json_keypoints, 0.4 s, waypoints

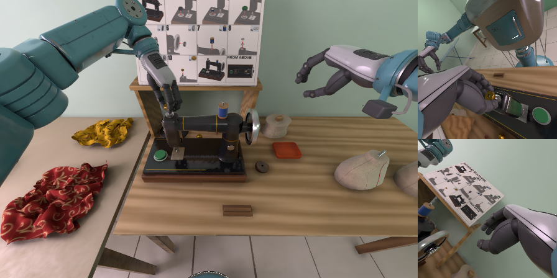R 532 -236 368, 55 18 -81, 77 25 58, 22, tips 15 28 124, 23 65 126, 7 65 125. L 567 123 287, 0 1 -100, 64 77 0, 20, tips 16 -29 124, 24 -64 126, 6 -63 126. Base. Head 0 46. Camera 184 0 539, 70 0 -72, 0 -100 0
{"right": {"points": [466.2, -258.3, 465.4, 516.1, -241.8, 355.5, 548.5, -231.2, 379.8], "thumb": [15.0, 28.3, 123.9], "index": [23.4, 65.3, 125.6], "middle": [6.7, 65.0, 125.4]}, "left": {"points": [567.1, 122.0, 406.6, 579.4, 138.2, 286.7, 553.9, 107.2, 286.6], "thumb": [16.3, -28.6, 124.4], "index": [23.8, -64.0, 125.6], "middle": [6.2, -63.4, 125.5]}, "base": [0.0, 0.0, 0.000], "head": [0.001, 0.799]}

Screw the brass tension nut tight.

{"right": {"points": [466.2, -257.8, 465.6, 516.0, -241.3, 355.7, 548.5, -230.8, 380.0], "index": [23.4, 65.4, 125.6], "middle": [6.6, 65.1, 125.3]}, "left": {"points": [568.2, 123.0, 405.8, 567.0, 151.9, 286.2, 567.9, 97.0, 285.5], "thumb": [15.3, -22.8, 124.3], "index": [24.0, -73.0, 124.8], "middle": [6.3, -73.3, 124.8]}, "base": [0.0, -0.2, 0.000]}
